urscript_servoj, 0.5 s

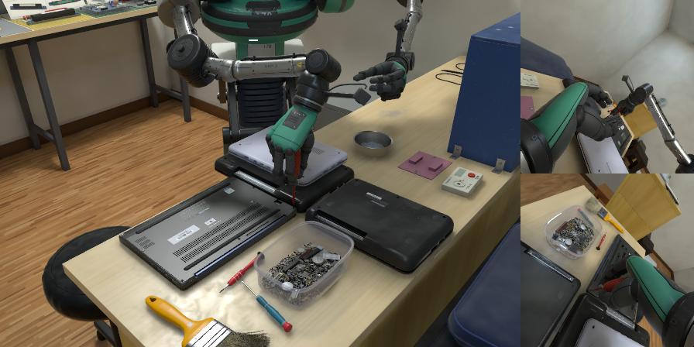R joints 68 -2 -60 65 15 -108 93, 581 5 97, -8 2 -100, 67 -74 -6, 9, tips 15 33 124, 24 57 125, 6 58 124, -10 43 56, -22 42 51. L joints -66 58 32 138 41 22 95, 363 212 207, 37 -93 -2, -93 -36 -3, 42, tips 15 -18 124, 23 -75 126, 6 -75 125, -10 -40 66, -21 -39 60. Torso joints 227. Base. Camera 1373 -137 584, -85 8 -51, 11 99 -2
servoj([1.1812, -0.0401, -1.0538, 1.1277, 0.2620, -1.8837, 1.6278]) # right
rq_move(230) # right
set_thumb([0.015, 0.033, 0.124]) # right
set_index([0.024, 0.057, 0.125]) # right
set_middle([0.006, 0.058, 0.124]) # right
set_ring([-0.010, 0.043, 0.056]) # right
set_little([-0.022, 0.042, 0.051]) # right
servoj([-1.1579, 1.0190, 0.5524, 2.4045, 0.7136, 0.3846, 1.6588]) # left
rq_move(144) # left
set_thumb([0.015, -0.018, 0.124]) # left
set_index([0.023, -0.075, 0.126]) # left
set_middle([0.006, -0.075, 0.125]) # left
set_ring([-0.010, -0.040, 0.066]) # left
set_little([-0.021, -0.039, 0.060]) # left
set_torso([0.227])
set_base([0.000, 0.000, 0.0000])

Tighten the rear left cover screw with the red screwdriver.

servoj([1.2095, 0.0519, -1.1297, 1.2444, 0.3613, -1.8183, 1.5345]) # right
rq_move(253) # right
set_thumb([0.016, 0.047, 0.120]) # right
set_index([0.023, 0.052, 0.124]) # right
set_middle([0.005, 0.050, 0.121]) # right
set_ring([-0.010, 0.044, 0.056]) # right
set_little([-0.021, 0.042, 0.050]) # right
servoj([-1.1559, 1.0184, 0.5488, 2.4056, 0.7138, 0.3831, 1.6555]) # left
rq_move(143) # left
set_thumb([0.015, -0.018, 0.125]) # left
set_ring([-0.010, -0.041, 0.066]) # left
